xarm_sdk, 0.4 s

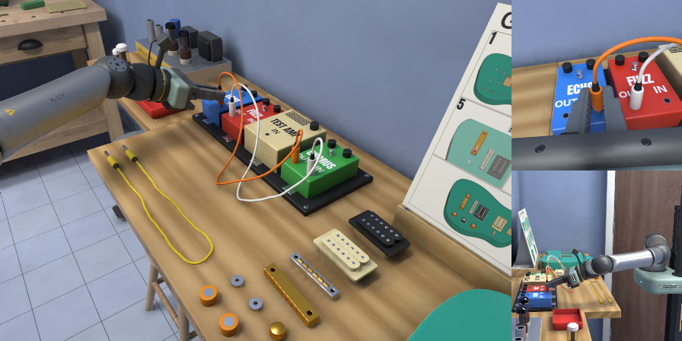R 644 548 86, 93 -8 -36, -9 -100 0, 13. Camera 266 -128 458, 46 65 -60, 82 -58 0
arm.set_servo_cartesian([644.0, 548.2, 86.4, -179.4, -68.7, -5.5])
arm.set_gripper_position(99)

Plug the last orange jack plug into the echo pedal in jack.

arm.set_servo_cartesian([644.3, 548.3, 61.3, -179.9, -67.4, -5.2])
arm.set_gripper_position(1)
